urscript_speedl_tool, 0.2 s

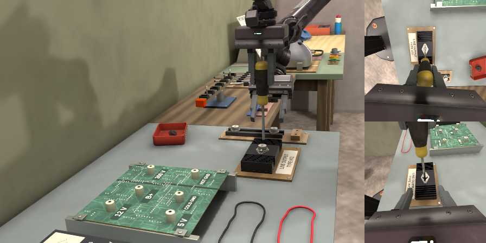R 193 308 969, -27 61 -74, -94 0 34, 60. L 170 197 906, 0 100 0, -88 0 47, 29. Base. Camera 397, -2 30 95, 100 8 0

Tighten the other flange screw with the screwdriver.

speedl(in_tool([0.000, 0.000, 0.000, 0.00, 0.00, 0.00]), a=5) # right
rq_move(115) # right
speedl(in_tool([-0.003, 0.004, 0.001, 0.02, 0.03, 2.01]), a=5) # left
rq_move(254) # left
set_base([0.000, 0.000, 0.00])
